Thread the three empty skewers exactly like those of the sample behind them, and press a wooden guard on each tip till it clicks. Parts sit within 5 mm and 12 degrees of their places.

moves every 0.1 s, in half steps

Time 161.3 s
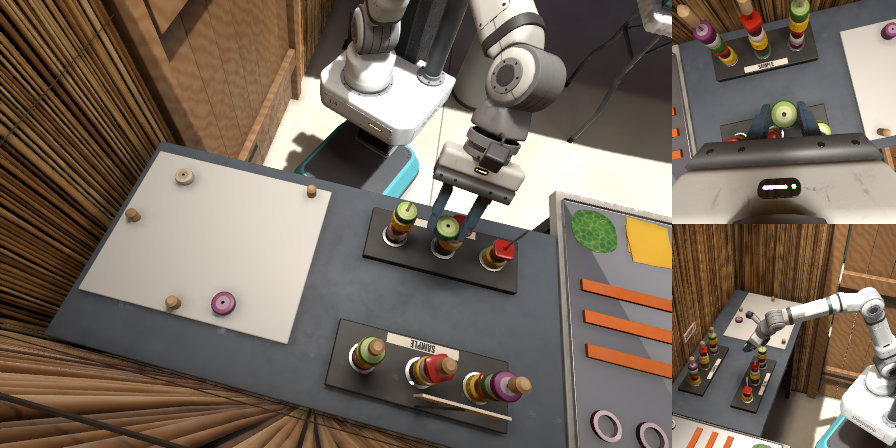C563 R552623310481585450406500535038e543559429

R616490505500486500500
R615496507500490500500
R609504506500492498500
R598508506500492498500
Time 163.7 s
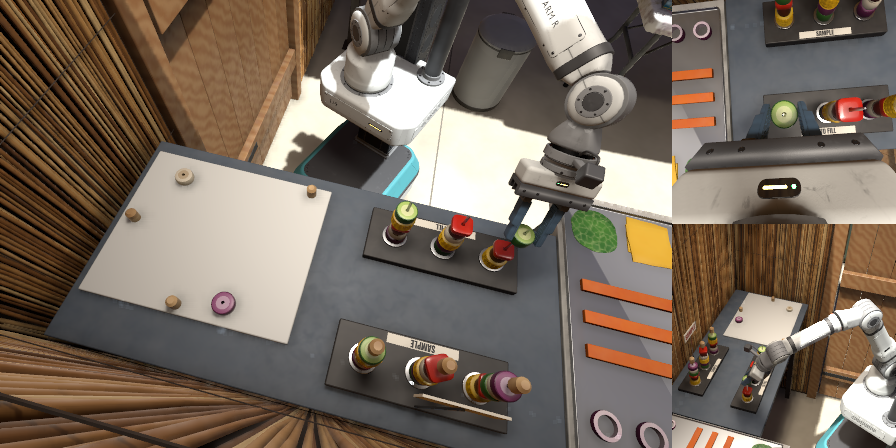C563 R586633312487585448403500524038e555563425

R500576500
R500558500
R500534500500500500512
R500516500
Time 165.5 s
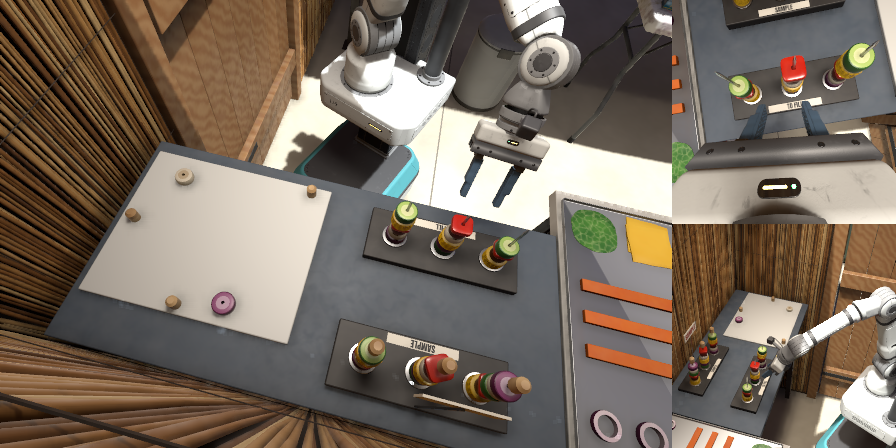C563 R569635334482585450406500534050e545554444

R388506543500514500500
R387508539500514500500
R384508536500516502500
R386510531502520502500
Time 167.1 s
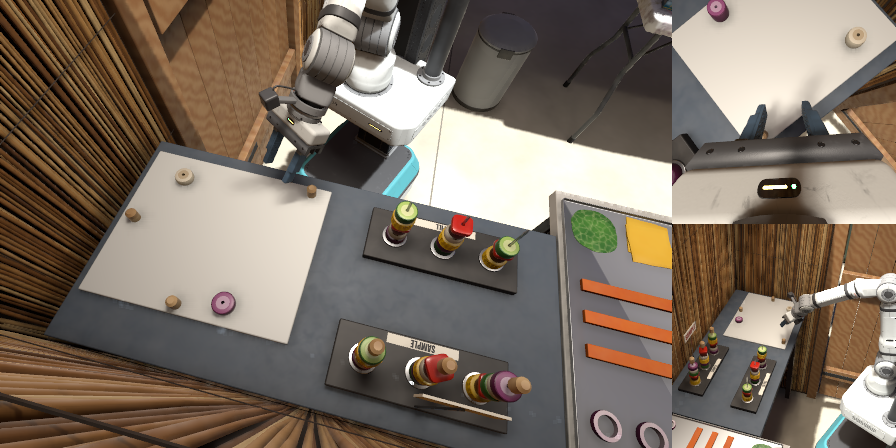C563 R475646352460585465434500575050e525552450

R383518514500518500500
R383516514500518502500
R383516514500518502500
R383516514500518502500
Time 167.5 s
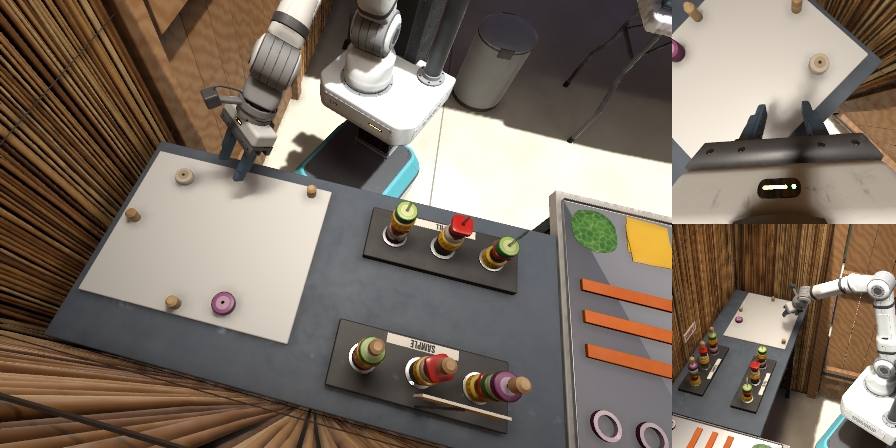C563 R451650355456585471444500583050e516554443

R389516513500516500500
R399514513498514500500
R424510509498512502500
R450506506500508502500
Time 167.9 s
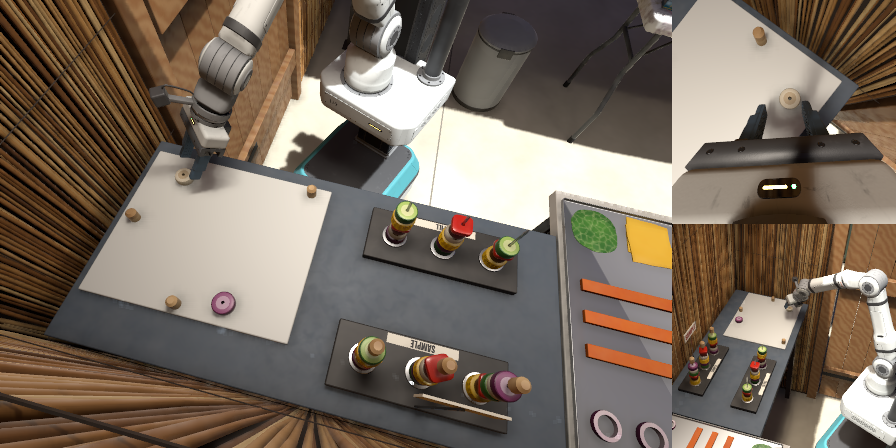C563 R430653357454585475453501588050e507559438

R476502502
hold
hold
hold
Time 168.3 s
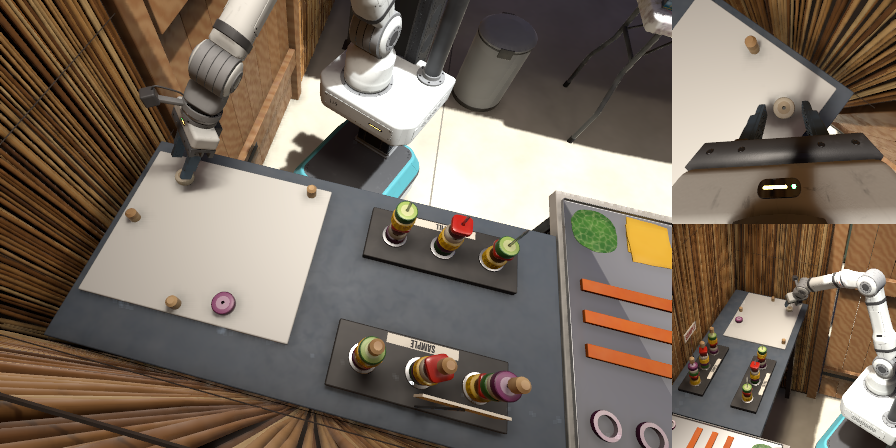C563 R427653357453585476454500589050e505559437

hold
R495510497
R489522494500500500497
R487534492
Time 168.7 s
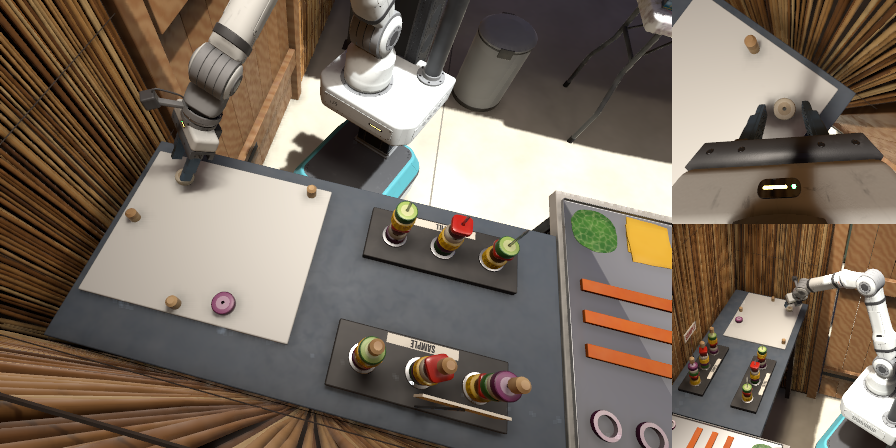C563 R426655357453585476454500589050e504560435

R489536494
R493530497500500500497
R498522498
R500512500500500500497
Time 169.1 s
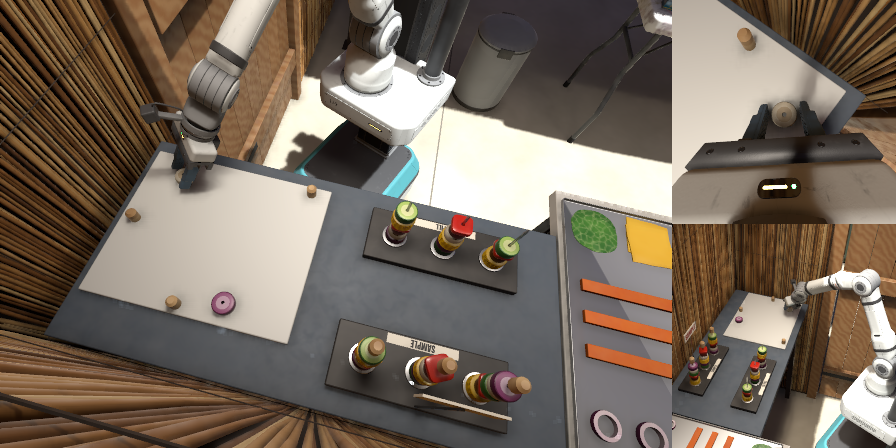C563 R425661356453585476454500589044e501563432

hold
R500500500500500500497
hold
R500500500500500500497
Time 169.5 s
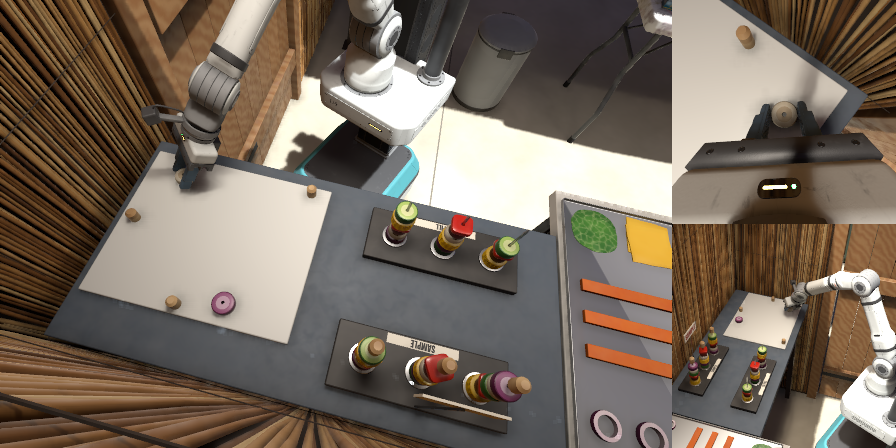C563 R425662356453585476454500589038e501563432

hold
R500498500498500500497
R500490500
R500474500
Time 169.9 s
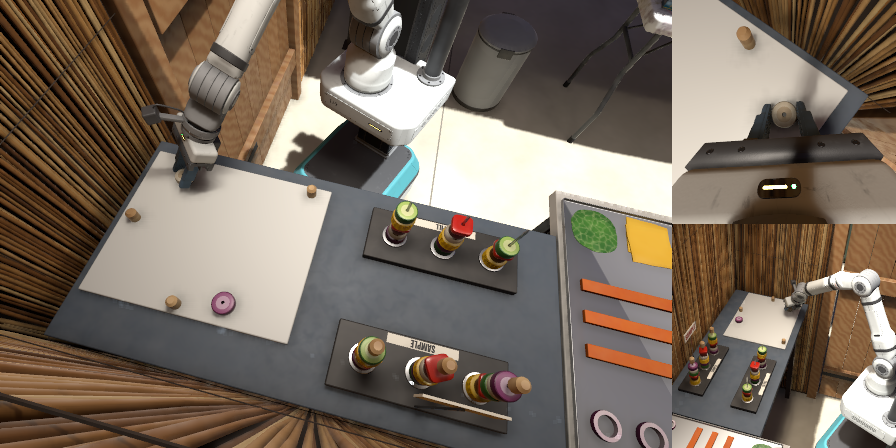C563 R425662356453585475454500589035e501562432

R508452499500500500497
R519432495
R543430489500496500500
R572444480502490500500
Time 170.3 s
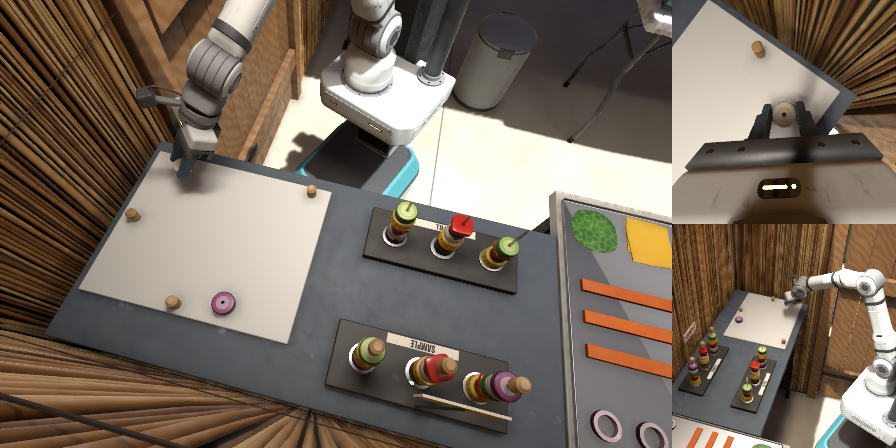C563 R427651355453585475454501589034e506559437

R593460474502484500500
R605466470500482500500
R606466470500482500500
R608468470500482500500
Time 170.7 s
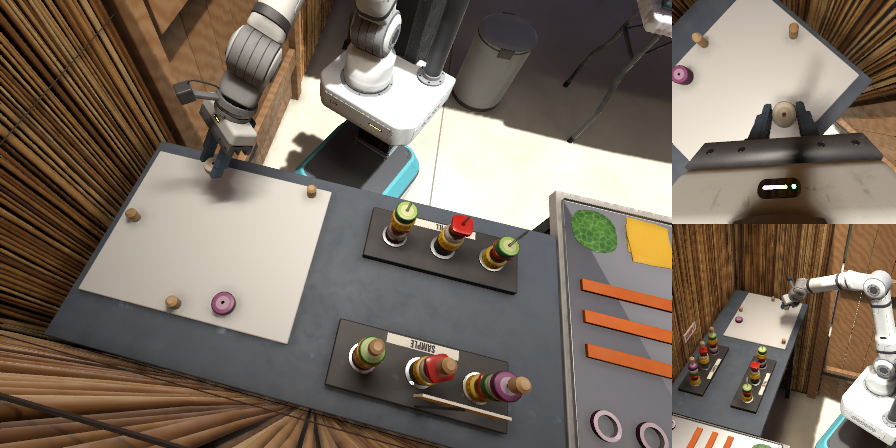C563 R449642349456585470443500582034e516555441

R608468470500482500500
R608468470500484498500
R608466470500484498500
R608466468500484500500
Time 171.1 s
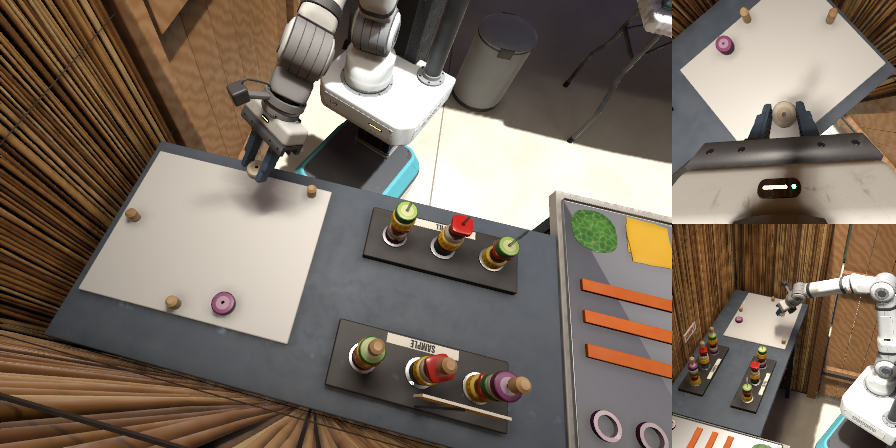C563 R471636343460585465434500575034e523553446

R608468470500482500500
R608468470500482500500
R608468470500482498500
R608466470500484498500
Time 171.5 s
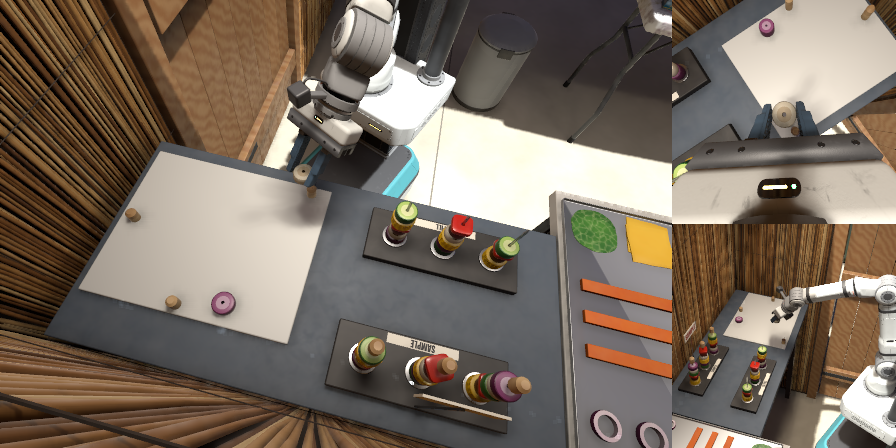C563 R493629337464585461425499567034e529552448

R608468470500484498500
R610470469500482500500
R610472467500480500500
R610476467500478498500
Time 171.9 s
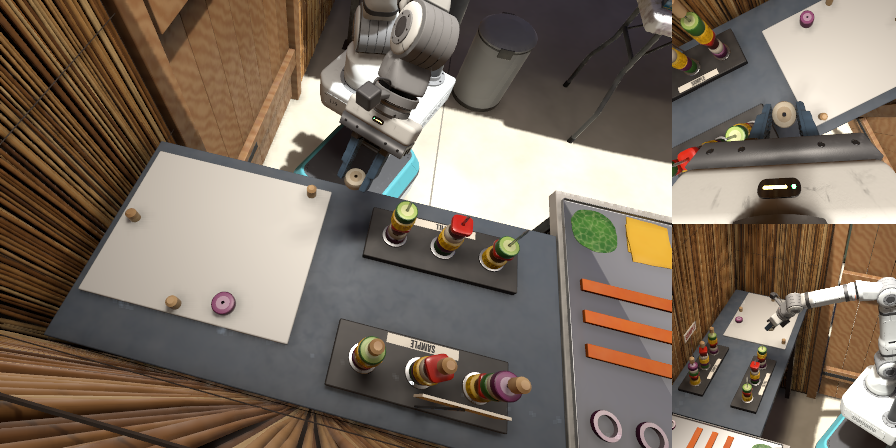C563 R515623331469585457418499557034e533552447

R610480469500480498500
R612486469500482500500
R614492469500484500500
R614496467500486498500
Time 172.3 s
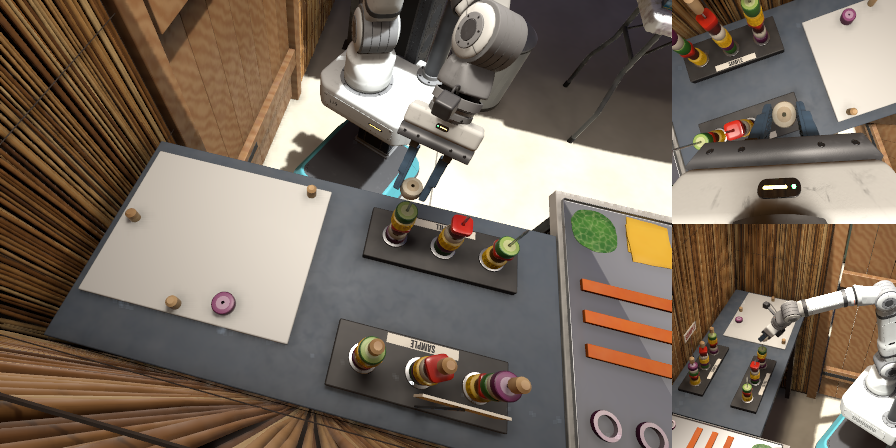C563 R538620325475585453411499546034e538553443

R612502469500486498500
R612506469500484500500
R612510469500484500500
R612510469500482498500
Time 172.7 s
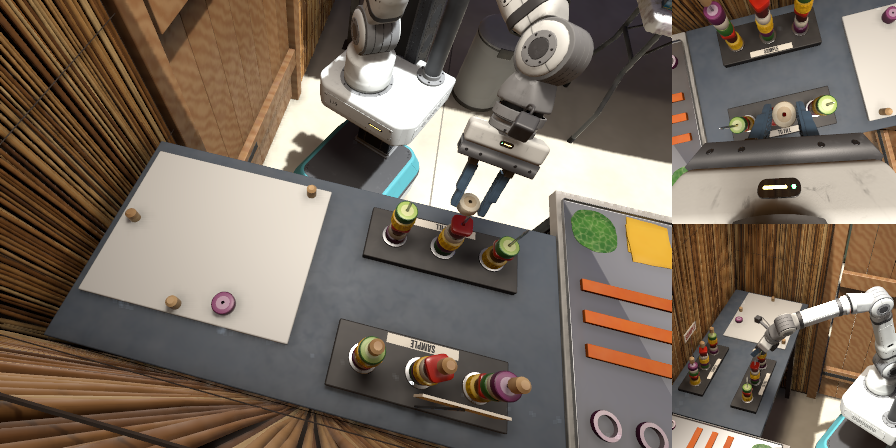C563 R561621319480585451407499537034e545557435

R610510469500482498500
R603510473500484500500
R585510477498488500500
R560508484498490500500
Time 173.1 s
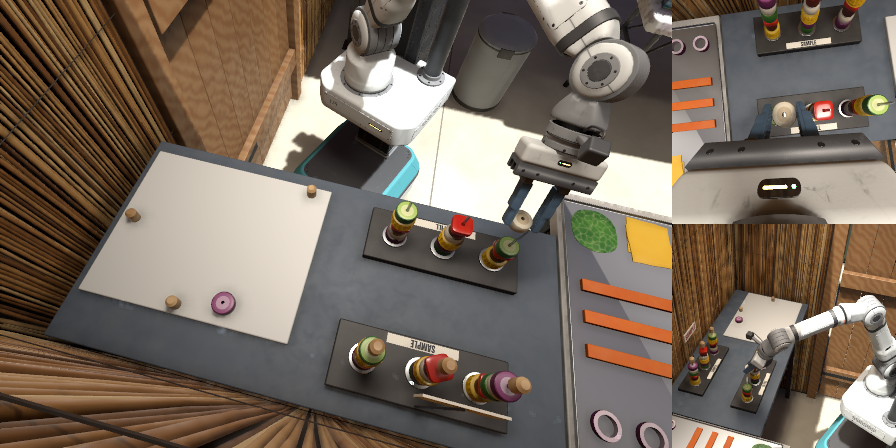C563 R580623314485585450404499527034e553561427

R535502490500494498500
hold
hold
hold
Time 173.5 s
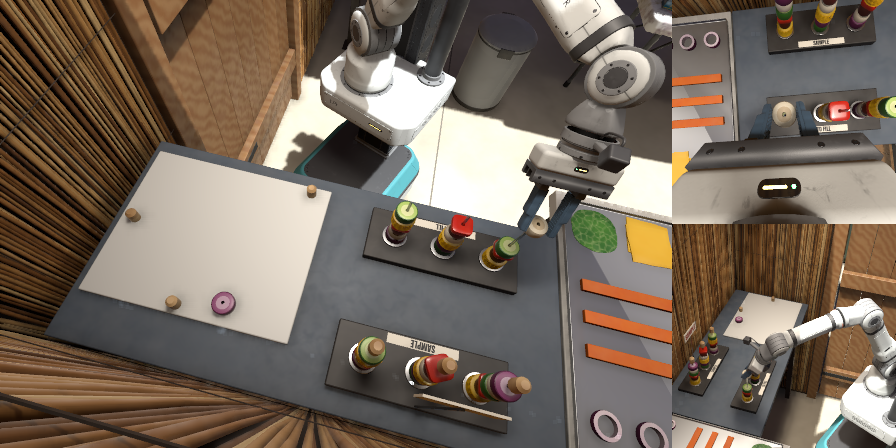C563 R586623312487585449403500524034e555563426

hold
R500506500
R500512500
R500518500
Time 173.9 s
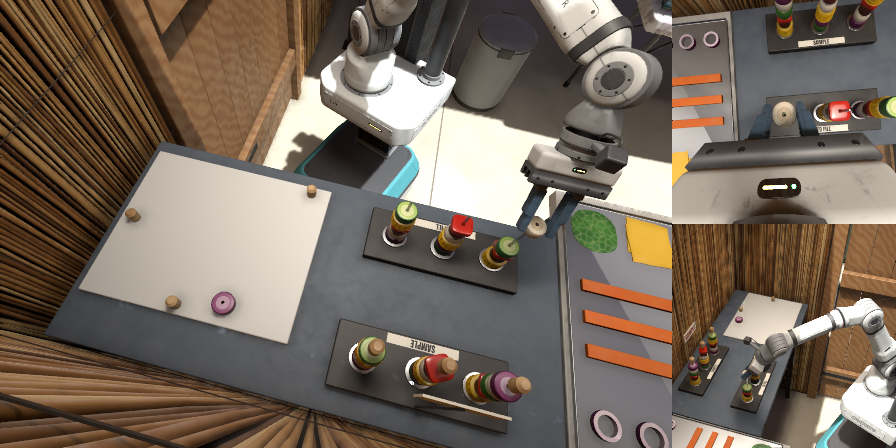C563 R586624312488585449403500524034e555563426

R500524500
R500538502
R500550500
R500560500
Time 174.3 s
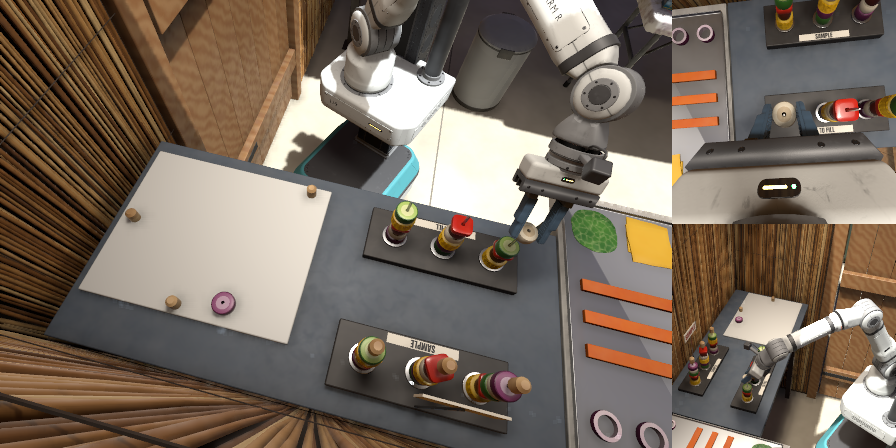C563 R586630312487585449403500524034e555563425

R500558500
R500546500
R500528500500500500515
R500512500
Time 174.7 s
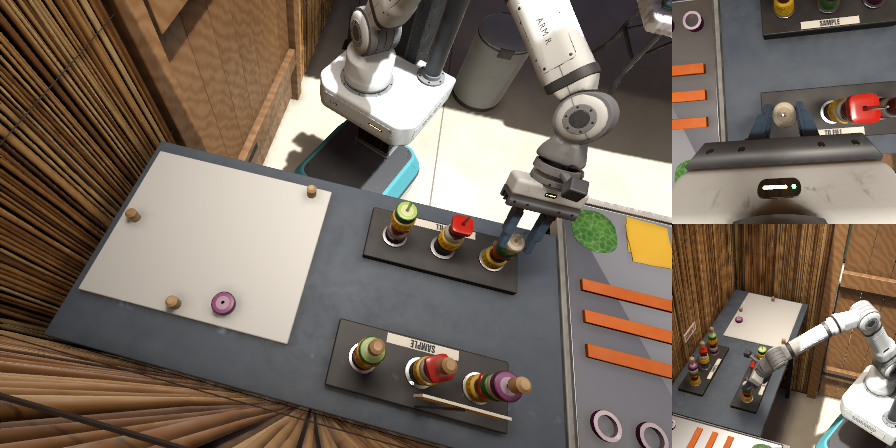C563 R586641312487585449403500524033e556565423

hold
hold
hold
hold
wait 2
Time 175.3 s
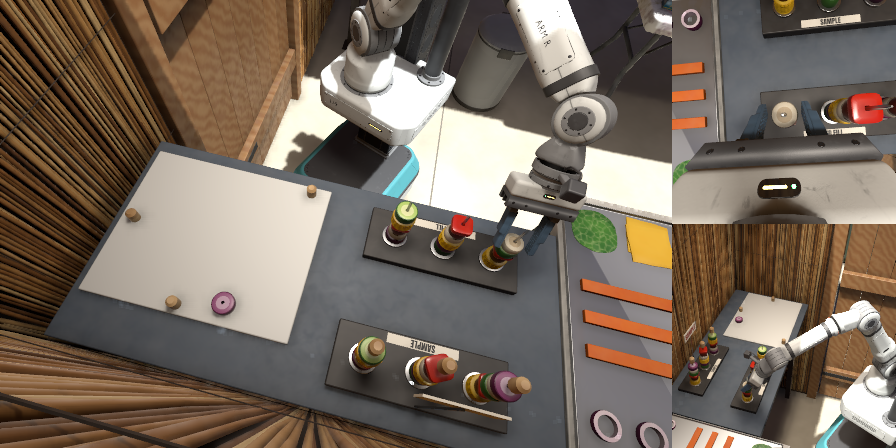C563 R586642312487585449403500524048e556565423

R502484510
R503468520
R501448530
R493442534500500500506
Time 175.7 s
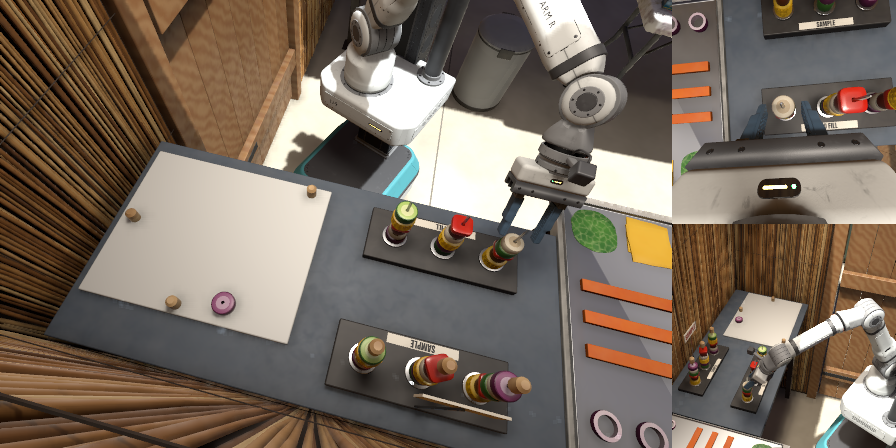C563 R587634316487585449403500524048e555562426

R482450527500502500500
R472464517500504500500
R463478508500504500500
R452480506500504500500
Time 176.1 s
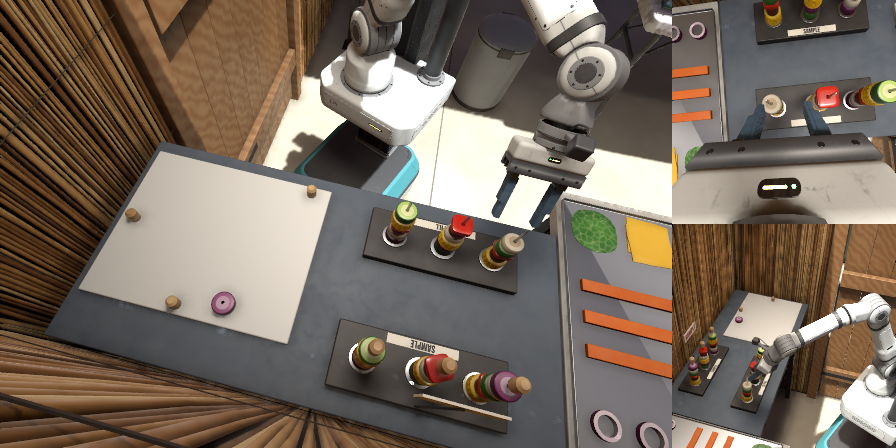C563 R581628319486585449403500526054e551559432

R430476506500506500500
R407474503500508500500
R392478500500508500500
R388486497500508500500
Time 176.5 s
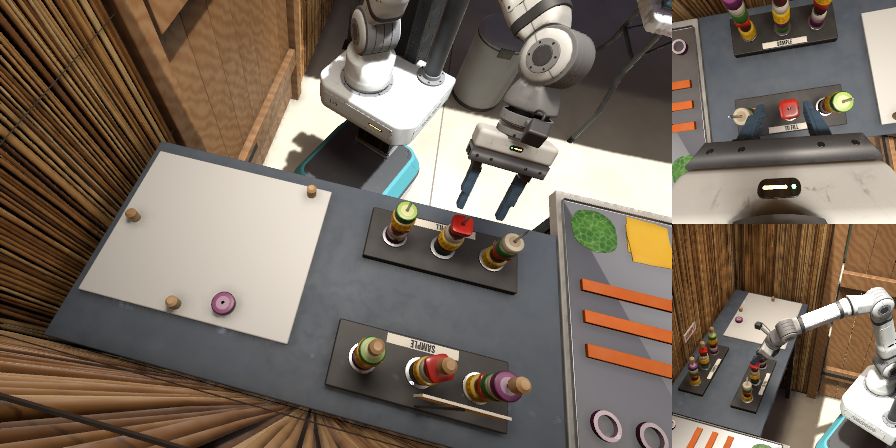C563 R565623320484585449405500530054e545556436

R387496489500510502500
R386506483500512502500
R387516479500512500500
R390526474500512500500
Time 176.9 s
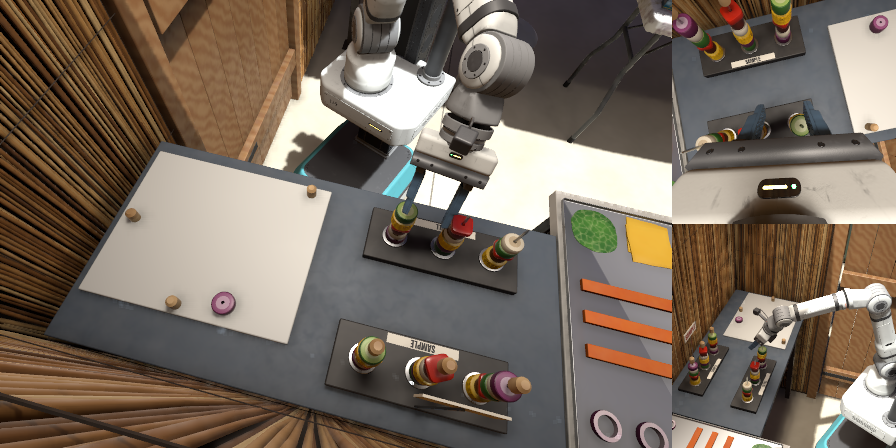C563 R539625316480585451407500538054e539556436

R392532472500512500500
R395536467500512502500
R395536467500510502500
R397536467500510500500
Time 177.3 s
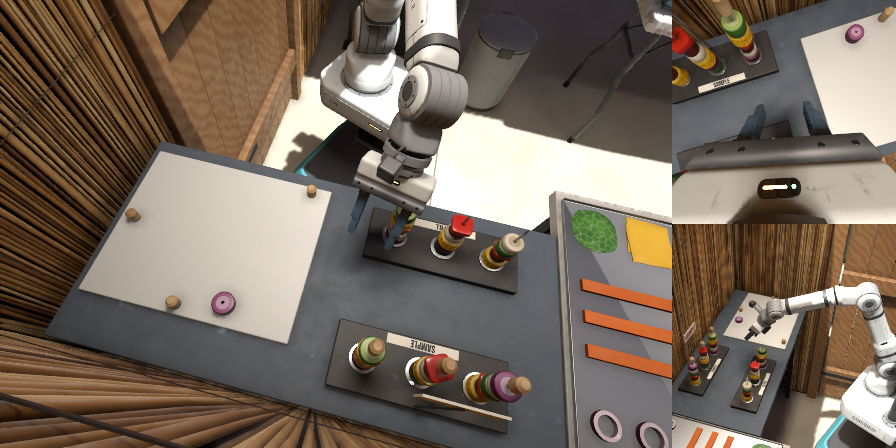C563 R517632309476585453411500545054e533559428

R397536469500510500500
R397536469500510500500
R395536469498510502500
R395536467498510502500
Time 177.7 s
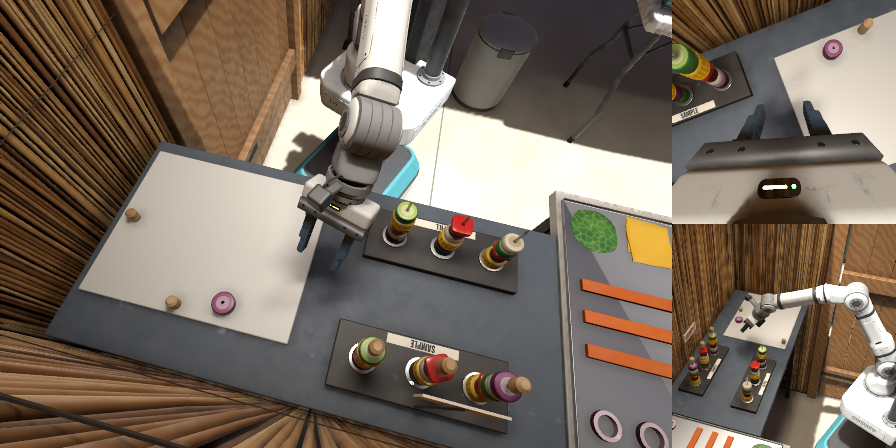C563 R496640303473585455414500551054e526564419

R395536467500510500500
R395536467500510500500
R395536469500510500500
R397536469498510502500
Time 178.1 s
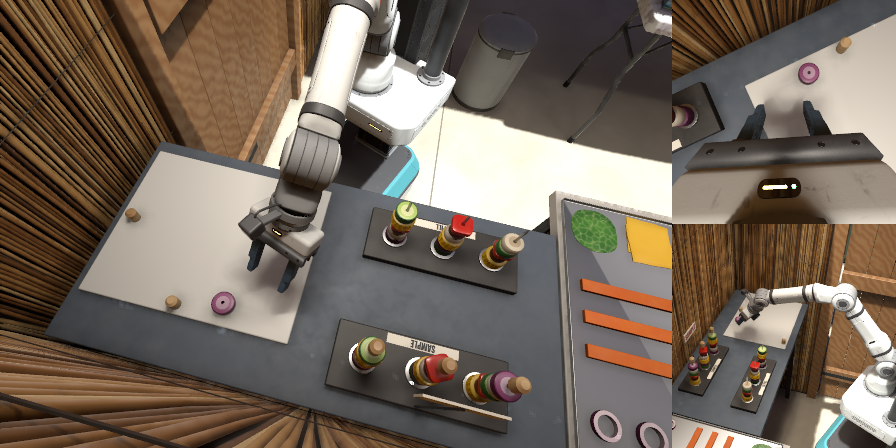C563 R475647296470585457418500557054e517572409

R404534470498508500500
R412532474498508500500
R434522481500506500500
R455514487500504502500
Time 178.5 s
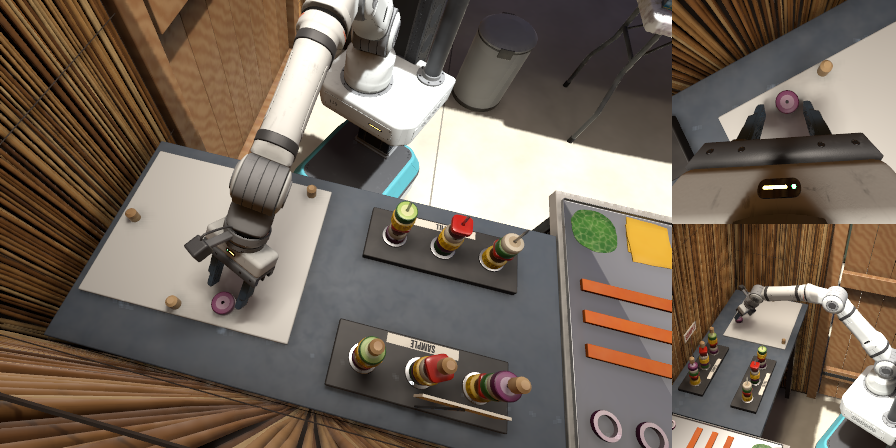C563 R459653291468585458420500561054e508582402

R479504493
hold
R500500500
hold
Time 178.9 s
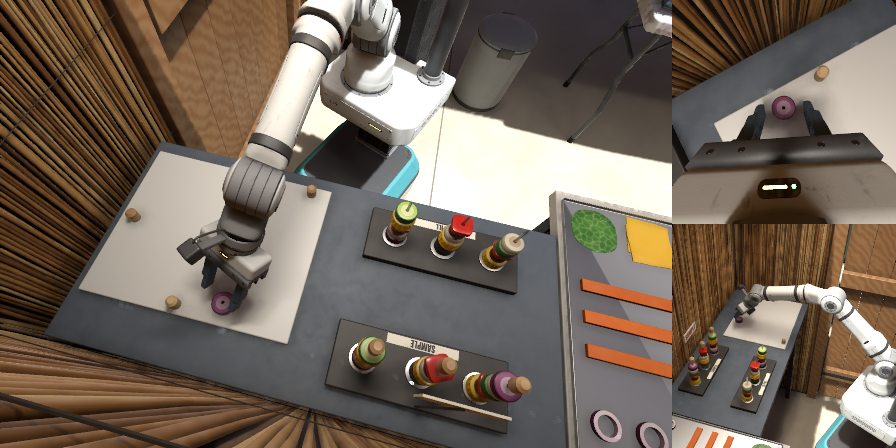C563 R457653290467585458421500561054e507584401

hold
hold
R497508494
R492520489500500500497
R492534487
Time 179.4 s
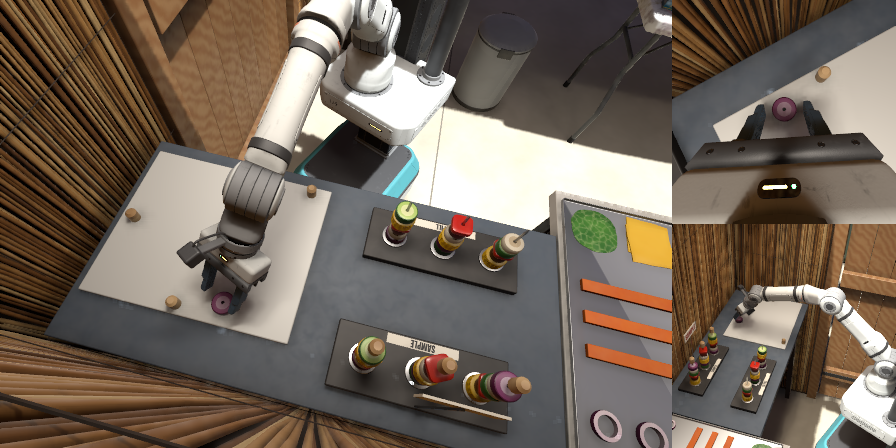C563 R457655289467585458421500561053e506585399

R492536489500500500497
R497530494500500500497
R498522498500500500497
R500512502500500500497
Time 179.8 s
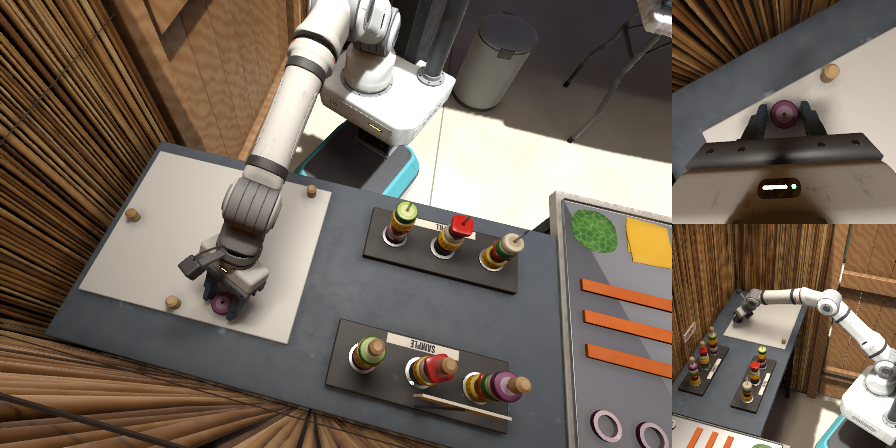C563 R456662288468585458421500561047e505589397

R500504500500500500497
R500500500500500500497
R500498500500500500497
R500498500498500500497
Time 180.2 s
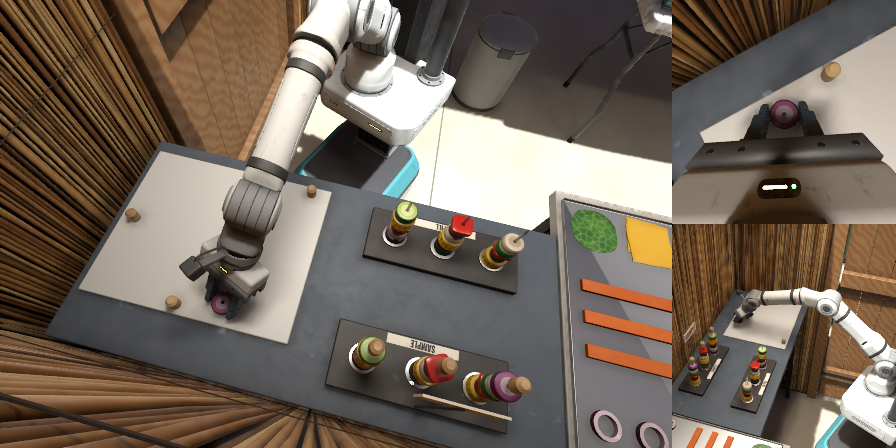C563 R456662288468585458421500561041e505589397

hold
R500500502500500500497
R503492506
R506478511
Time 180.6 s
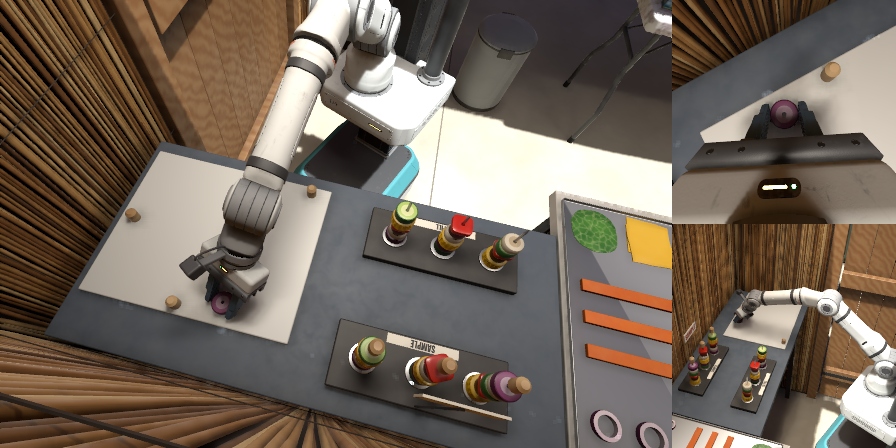C563 R456662288468585458421500561040e505588397

R514456522
R526436532
R550432534500498500500
R578444527500494500500
